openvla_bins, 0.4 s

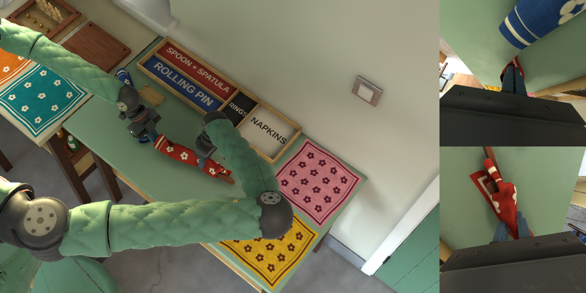R -56 56 1964, -20 62 76, -55 57 -61, 18. L -220 -13 1998, 44 71 55, 64 -68 36, 2. Base. Camera 1809, 0 -47 -88

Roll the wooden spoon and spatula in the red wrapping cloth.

128 132 135 100 112 134 32 129 131 135 122 124 130 3 128 128 128
